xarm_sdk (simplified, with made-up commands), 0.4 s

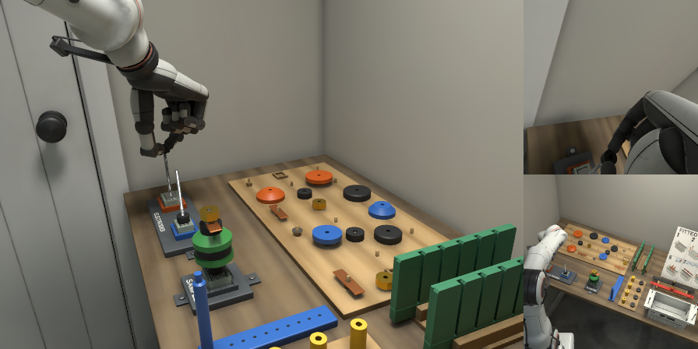R 568 54 973, 0 9 -100, 94 35 3, 6, tips 25 46 154, 25 83 157, 9 64 88, -14 61 79, -32 60 72. Camera 155 -610 1228, 65 66 -38, 69 -72 -5
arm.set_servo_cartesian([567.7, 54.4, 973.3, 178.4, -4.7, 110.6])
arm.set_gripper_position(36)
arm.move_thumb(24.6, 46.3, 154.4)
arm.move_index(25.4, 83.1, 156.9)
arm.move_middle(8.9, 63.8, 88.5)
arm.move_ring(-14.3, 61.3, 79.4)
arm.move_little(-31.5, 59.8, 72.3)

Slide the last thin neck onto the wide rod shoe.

arm.set_servo_cartesian([567.7, 54.8, 936.4, 178.4, -4.7, 110.6])
arm.set_gripper_position(0)
arm.move_thumb(24.6, 52.3, 152.2)
arm.move_index(26.0, 77.3, 154.5)
arm.move_middle(8.9, 63.0, 89.0)
arm.move_ring(-14.5, 61.7, 79.0)
arm.move_little(-31.0, 59.8, 72.5)
